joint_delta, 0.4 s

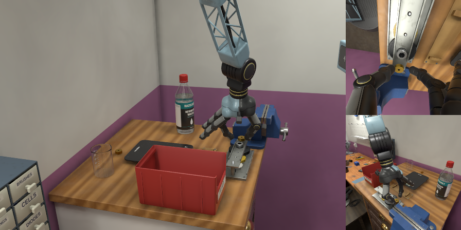R joints -4 64 -37 131 -59 -20 53, 419 -303 78, -5 -27 -96, 99 -16 0, 35, tips 0 -34 177, 30 124 157, 0 25 178, -30 122 159. Torso joints 805. Camera 587 925 643, 5 -93 -36, -100 -3 -5

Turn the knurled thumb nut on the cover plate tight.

R455518476548558451471492t500508499i500501499m500500500r500503497
